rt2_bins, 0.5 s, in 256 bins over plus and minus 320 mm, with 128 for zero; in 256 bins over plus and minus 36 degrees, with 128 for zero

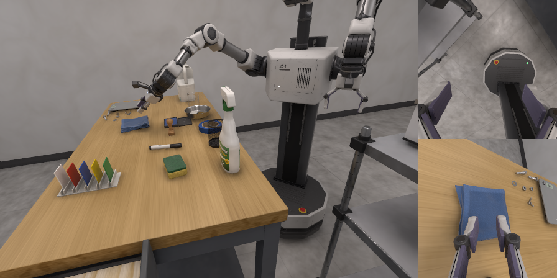R 686 -589 1030, 19 -76 -62, -60 -59 54, 26. L 433 249 1046, 0 0 -100, 0 -100 0, 96. Camera 1322 264 1339, -73 -52 -45, -55 83 -7

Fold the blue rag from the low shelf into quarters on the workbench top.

0 116 108 150 200 60 115 186 128 128 128 128 128 128 0
